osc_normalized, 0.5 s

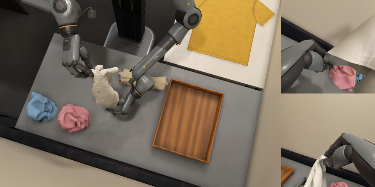R 564 108 462, 30 50 -81, 94 0 34, 0, tips 16 36 125, 24 51 125, 6 52 124, -13 48 121. L 636 159 144, 33 -88 -34, -94 -35 0, 0, tips 17 -44 124, 24 -54 126, 6 -48 125, -13 -47 121. Base. Camera 721 349 1165, -19 -6 -98, -30 95 0

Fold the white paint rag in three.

[0.004, -0.077, -0.049, 0.013, 0.005, 0.000, 1.00, 0.000, 0.000, 0.000, 0.000, 0.000, 0.000, 0.000, 0.000, 0.000, 0.000, 0.000, 0.000, -0.028, 0.114, 0.090, 0.109, 0.003, -0.025, 1.00, 0.000, 0.000, 0.000, 0.000, 0.000, 0.000, 0.000, 0.000, 0.000, 0.000, 0.000, 0.000, 0.000, 0.000, 0.000]
